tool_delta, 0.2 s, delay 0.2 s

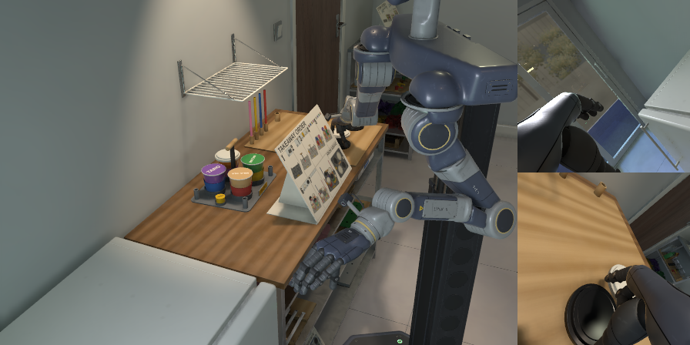R 307 976 2045, 7 100 5, -31 -2 95, 80, tips 12 -18 120, 22 109 123, 6 45 62, -10 43 56, -22 42 51. L 83 722 823, -41 87 -28, 72 50 49, 96, tips 15 12 123, 21 -106 124, 4 -106 125, -13 -107 122, -28 -104 102. Base. Camera 1009, -2 48 88, 100 5 0

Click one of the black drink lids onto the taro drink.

R500503515499500500500t500499500i500501500m500500500r500500500l500500500 L500500500 B500500500
